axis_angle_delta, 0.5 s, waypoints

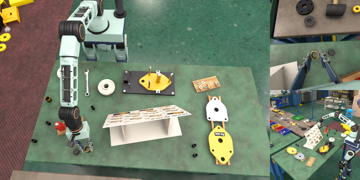R 784 26 92, 37 9 -92, 22 -98 -1, 31. Base. Camera 919 313 1096, -44 -4 -90, -6 100 -2

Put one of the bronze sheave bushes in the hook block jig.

position: -14.8 0.2 2.8; rotation: 0.04 0.33 0.94 1.8; gripper: 2.6
base: 0.0 0.0 0.0
